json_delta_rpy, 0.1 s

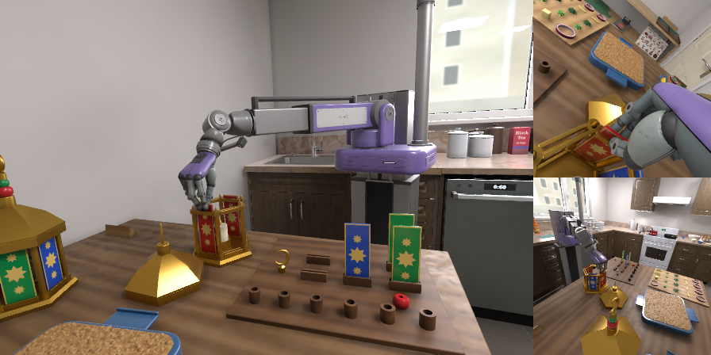R 789 -158 1007, 1 4 -100, 97 24 2, 3, tips 14 38 122, 23 55 121, 6 55 122, -8 29 64, -17 30 56. Base. Camera 1231 412 1200, -76 -62 -19, -62 78 -6

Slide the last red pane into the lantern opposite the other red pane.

{"arm": {"grip": 0.14, "thumb": {"thumb_x": 0.0, "thumb_y": -4.3, "thumb_z": 0.8}, "index": {"index_x": 0.0, "index_y": 5.2, "index_z": 1.0}, "middle": {"middle_x": 0.0, "middle_y": 5.1, "middle_z": -0.2}, "ring": {"ring_x": -0.4, "ring_y": 0.0, "ring_z": 2.9}, "little": {"little_x": -0.8, "little_y": 1.0, "little_z": 3.5}}}
